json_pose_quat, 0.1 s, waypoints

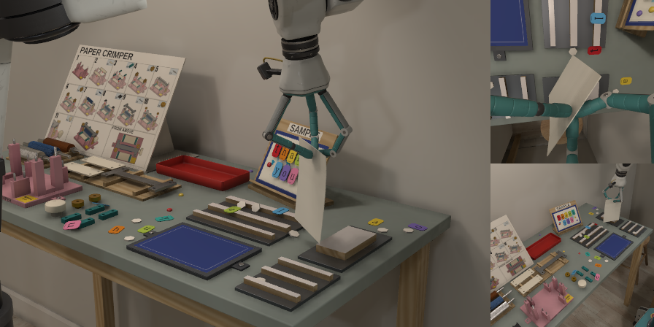R 568 -163 157, 19 -2 -98, 87 -46 18, 0, tips 0 -6 167, 5 4 168, -6 4 167. Base. Camera -344 -830 510, 71 64 -29, 67 -74 0
{"arm": {"position": [0.568, -0.163, 0.157], "rotation": [0.061, 0.850, 0.517, 0.077], "gripper": 0.000, "thumb": [0.000, -0.006, 0.167], "index": [0.005, 0.004, 0.168], "middle": [-0.006, 0.004, 0.167]}, "base": [0.000, 0.000, 0.000]}

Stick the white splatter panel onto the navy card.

{"arm": {"position": [0.506, -0.128, 0.154], "rotation": [0.050, 0.950, 0.305, 0.041], "thumb": [0.000, -0.003, 0.166], "index": [0.002, 0.001, 0.165], "middle": [-0.002, 0.001, 0.165]}}
